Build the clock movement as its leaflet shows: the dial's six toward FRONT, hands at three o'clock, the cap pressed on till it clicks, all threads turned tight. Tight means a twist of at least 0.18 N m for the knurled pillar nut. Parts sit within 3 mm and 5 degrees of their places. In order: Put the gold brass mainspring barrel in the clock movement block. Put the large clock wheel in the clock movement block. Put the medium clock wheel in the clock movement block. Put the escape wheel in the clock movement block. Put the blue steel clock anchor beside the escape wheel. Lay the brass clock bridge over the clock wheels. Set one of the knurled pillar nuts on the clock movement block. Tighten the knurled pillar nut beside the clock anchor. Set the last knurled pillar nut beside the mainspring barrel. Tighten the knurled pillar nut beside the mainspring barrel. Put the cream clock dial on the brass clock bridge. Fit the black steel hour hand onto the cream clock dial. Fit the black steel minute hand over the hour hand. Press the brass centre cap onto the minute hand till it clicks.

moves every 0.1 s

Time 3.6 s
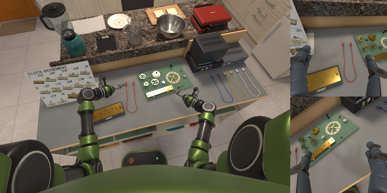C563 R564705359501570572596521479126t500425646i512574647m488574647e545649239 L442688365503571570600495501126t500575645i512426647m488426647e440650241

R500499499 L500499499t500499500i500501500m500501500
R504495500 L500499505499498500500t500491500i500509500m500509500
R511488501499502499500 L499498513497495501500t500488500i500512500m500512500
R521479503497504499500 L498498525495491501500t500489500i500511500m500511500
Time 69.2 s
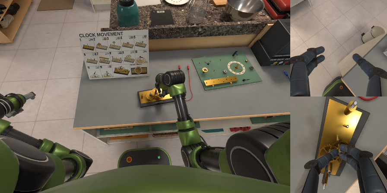C563 R520685351501600495556495417003t500490645i512511646m488509646e548650257 L356642314459584536566500575067t500543645i512459647m488459647e427649249

Rt500490500i500509500m500511500
Rt500495500i500505500
Rm500502500
hold
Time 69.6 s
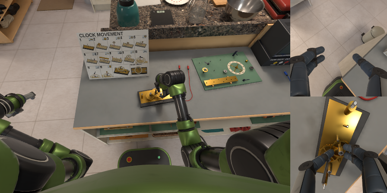C563 R520685351501600495556495417022t500481645i512519646m488519646e548650257 L356642314459584536566500575067t500543645i512459647m488459647e427649249

R500496499
R500490499
R500481499
R501473499
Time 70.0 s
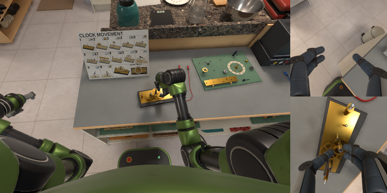C563 R520681351501600495556495417021t500480645i512519646m488519647e548650258 L356642314459584536566500575067t500543645i512459647m488459647e427649249

R501468499
R501464499
R501465499
R501469500
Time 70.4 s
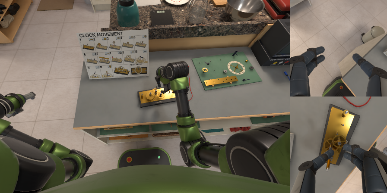C563 R520669351501600495556496417021t500480645i512519646m488519647e547649262 L356642314459584536566500575067t500543645i512459647m488459647e427649249

R501478499
hold
R501495499
hold
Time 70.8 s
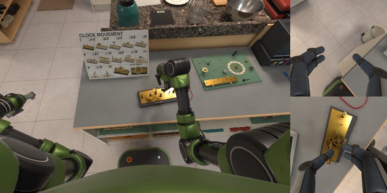C563 R520665351501600495556495417021t500480645i512519646m488519647e547649265 L356642314459584536566500575067t500543645i512459647m488459647e427649249

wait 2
Rt500497501i500502501m500503501
Rt500484504i500516504m500516504
Rt500467505i500535505m500531504
Rt500456501i500543501m500546500
